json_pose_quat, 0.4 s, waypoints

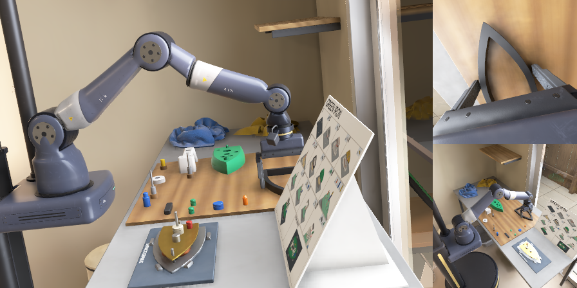R 675 -68 824, 0 0 -100, -100 1 0, 110. Base. Camera 591 -1496 1269, -6 97 -22, 99 3 -12
{"arm": {"position": [0.675, -0.068, 0.824], "rotation": [0.001, -0.703, 0.711, 0.001], "gripper": 0.110}, "base": [0.000, 0.000, 0.000]}

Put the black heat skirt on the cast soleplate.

{"arm": {"position": [0.676, -0.067, 0.824], "gripper": 0.093}}
